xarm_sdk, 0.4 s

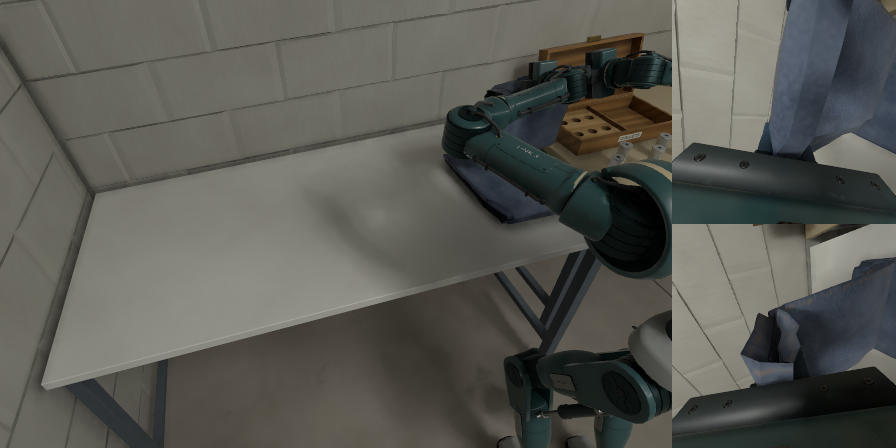R 609 -85 1180, 92 13 -37, -36 -5 -93, 13. L 611 45 1175, 91 -14 -38, -38 4 -92, 15. Base. Camera -300 748 1673, 73 -13 -67, -24 -97 -7
right.set_servo_cartesian([608.6, -85.5, 1179.8, -111.6, -0.1, -81.8])
right.set_gripper_position(100)
left.set_servo_cartesian([611.4, 44.8, 1174.7, -112.6, -1.1, -98.1])
left.set_gripper_position(118)
base.move(0.0, 0.0, 0.0)

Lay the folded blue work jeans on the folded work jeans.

right.set_servo_cartesian([606.7, -84.9, 1181.5, -111.5, -0.1, -81.7])
right.set_gripper_position(53)
left.set_servo_cartesian([609.9, 45.4, 1176.5, -112.2, -1.0, -98.1])
left.set_gripper_position(63)
base.move(62.2, -1.0, 0.1)
